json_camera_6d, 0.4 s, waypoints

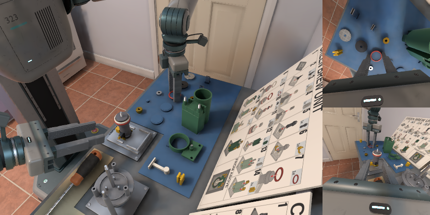R -175 66 592, 78 -16 61, 58 55 -60, 46. L 47 -50 794, 4 72 70, 25 67 -70, 44. Camera 538, -4 -72 -70
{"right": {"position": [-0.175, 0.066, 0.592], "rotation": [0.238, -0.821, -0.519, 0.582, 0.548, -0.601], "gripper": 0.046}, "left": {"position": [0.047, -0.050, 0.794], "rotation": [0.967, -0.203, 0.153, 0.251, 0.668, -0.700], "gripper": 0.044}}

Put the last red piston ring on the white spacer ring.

{"right": {"position": [-0.175, 0.066, 0.592], "rotation": [0.237, -0.821, -0.519, 0.582, 0.548, -0.601], "gripper": 0.046}, "left": {"position": [0.032, -0.081, 0.745], "rotation": [0.967, -0.209, 0.147, 0.251, 0.669, -0.699], "gripper": 0.034}}
